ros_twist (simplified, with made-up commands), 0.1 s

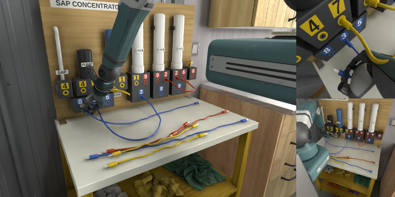R 667 329 82, 26 77 -59, 44 -63 -64, 0, tips 18 36 106, 18 58 107, 6 44 63. Camera -136 478 404, 82 -48 -32, -51 -86 1

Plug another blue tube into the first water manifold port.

twist: {linear: {x: 0.050, y: -0.006, z: -0.013}, angular: {x: 0.22, y: 0.25, z: -0.58}}
gripper: {position: 0.000}
thumb: {thumb_x: 0.000, thumb_y: 0.000, thumb_z: 0.000}
index: {index_x: 0.000, index_y: 0.000, index_z: 0.000}
middle: {middle_x: 0.000, middle_y: 0.000, middle_z: 0.000}
